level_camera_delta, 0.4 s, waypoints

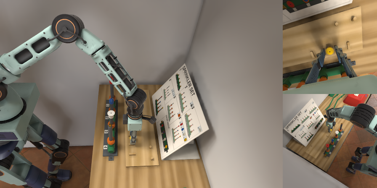R 23 870 534, -1 100 0, 8 0 -100, 41. Base. Camera 912, 6 72 69, 100 -8 0

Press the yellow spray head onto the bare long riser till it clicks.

R500501500500498500460 B500500500
